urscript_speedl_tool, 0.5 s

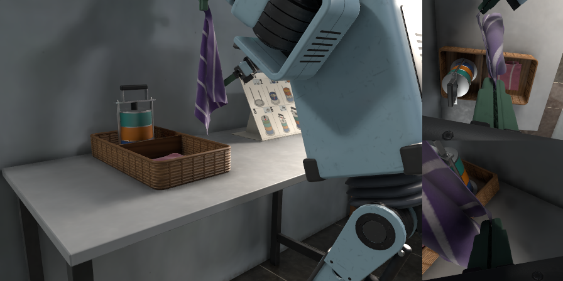R 34 79 1230, -81 59 5, 6 -1 100, 2. L -23 -178 1139, 0 100 0, 54 0 -84, 2. Base. Camera 304, 0 22 98, 100 0 0

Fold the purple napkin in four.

speedl(in_tool([0.000, 0.000, 0.000, 0.00, 0.00, 0.00]), a=5) # right
rq_move(255) # right
speedl(in_tool([0.000, 0.000, 0.000, 0.00, 0.00, 0.00]), a=5) # left
rq_move(255) # left
set_base([0.000, 0.000, 0.000])
